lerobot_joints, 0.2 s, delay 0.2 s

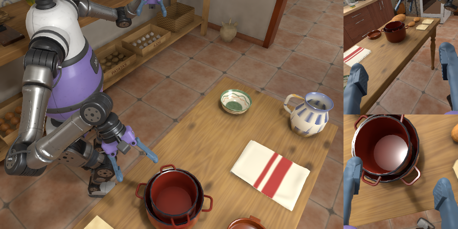R joints -17 62 51 116 -128 104 74, 356 -636 242, 39 -37 -84, -92 -23 -32, 100. L joints 53 28 -25 105 -68 75 -32, 453 60 377, -10 -97 -21, -99 9 5, 100. Torso joints 223. Camera 412 -1015 868, 8 67 -73, 99 -12 0
{"right_j1.pos": -17.1, "right_j2.pos": 62.4, "right_j3.pos": 51.2, "right_j4.pos": 116.0, "right_j5.pos": -128.4, "right_j6.pos": 104.2, "right_j7.pos": 73.6, "right_grip.pos": 100, "left_j1.pos": 52.9, "left_j2.pos": 28.2, "left_j3.pos": -24.6, "left_j4.pos": 104.9, "left_j5.pos": -67.9, "left_j6.pos": 74.9, "left_j7.pos": -31.7, "left_grip.pos": 100, "t1.pos": 223.3}

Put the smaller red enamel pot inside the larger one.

{"done": true}
